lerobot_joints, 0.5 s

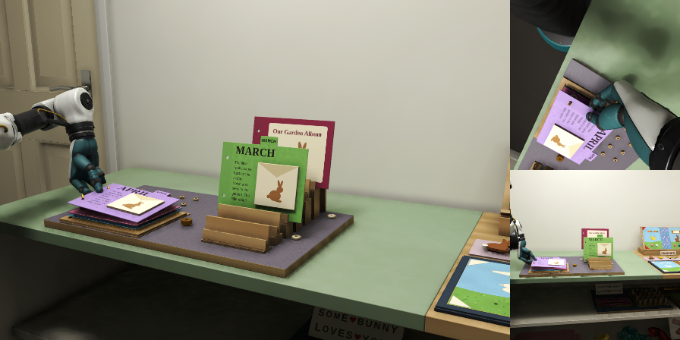R joints 15 5 80 -13 -108 -70, 344 -366 65, -42 -74 -52, 15 51 -85, 0, tips 19 38 125, 25 52 125, 8 50 124, -10 43 56, -21 38 54. Torso joints 432. Base. Camera -805 -976 400, 95 20 -23, 20 -98 -1
{"j1.pos": 14.6, "j2.pos": 5.4, "j3.pos": 79.7, "j4.pos": -12.6, "j5.pos": -108.1, "j6.pos": -69.7, "grip.pos": 0, "thumb_x.pos": 18.8, "thumb_y.pos": 38.3, "thumb_z.pos": 124.6, "index_x.pos": 24.6, "index_y.pos": 51.5, "index_z.pos": 125.3, "middle_x.pos": 8.1, "middle_y.pos": 49.5, "middle_z.pos": 123.8, "ring_x.pos": -10.3, "ring_y.pos": 42.9, "ring_z.pos": 56.3, "little_x.pos": -21.2, "little_y.pos": 37.8, "little_z.pos": 54.3, "t1.pos": 432.4, "forward.pos": 0.0, "left.pos": 0.0, "turn_left.pos": 0.0}

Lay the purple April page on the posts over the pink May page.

{"j1.pos": 14.7, "j2.pos": 5.5, "j3.pos": 79.2, "j4.pos": -12.1, "j5.pos": -107.7, "j6.pos": -69.6, "grip.pos": 0, "thumb_x.pos": 19.4, "thumb_y.pos": 59.8, "thumb_z.pos": 115.9, "index_x.pos": 20.0, "index_y.pos": 38.9, "index_z.pos": 119.7, "middle_x.pos": 5.4, "middle_y.pos": 40.6, "middle_z.pos": 118.4, "ring_x.pos": -10.5, "ring_y.pos": 43.0, "ring_z.pos": 55.9, "little_x.pos": -20.6, "little_y.pos": 37.8, "little_z.pos": 54.6, "t1.pos": 432.3, "forward.pos": 0.0, "left.pos": 0.0, "turn_left.pos": 0.0}
